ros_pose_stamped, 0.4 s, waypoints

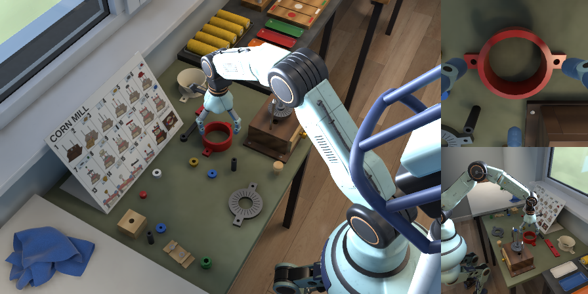R 389 -397 92, -1 0 -100, -80 -60 1, 107, tips 0 -62 146, 53 31 147, -53 31 147. Base. Camera 277 570 1190, 7 -62 -78, -99 -11 0
pose: {position: {x: 0.3887, y: -0.3972, z: 0.0922}, orientation: {x: 0.894, y: -0.448, z: -0.005, w: 0.002}}
gripper: {position: 0.1072}
thumb: {thumb_x: 0.0000, thumb_y: -0.0617, thumb_z: 0.1464}
index: {index_x: 0.0532, index_y: 0.0310, index_z: 0.1466}
middle: {middle_x: -0.0532, middle_y: 0.0309, middle_z: 0.1467}
base: {forward: 0.0000, left: 0.0000, turn_left: 0.000}

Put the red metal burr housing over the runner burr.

pose: {position: {x: 0.3945, y: -0.4012, z: 0.0819}, orientation: {x: 0.894, y: -0.448, z: 0.000, w: 0.002}}
gripper: {position: 0.1077}
thumb: {thumb_x: 0.0000, thumb_y: -0.0619, thumb_z: 0.1464}
index: {index_x: 0.0533, index_y: 0.0307, index_z: 0.1464}
middle: {middle_x: -0.0532, middle_y: 0.0307, middle_z: 0.1465}
base: {forward: -0.0001, left: -0.0002, turn_left: 0.000}
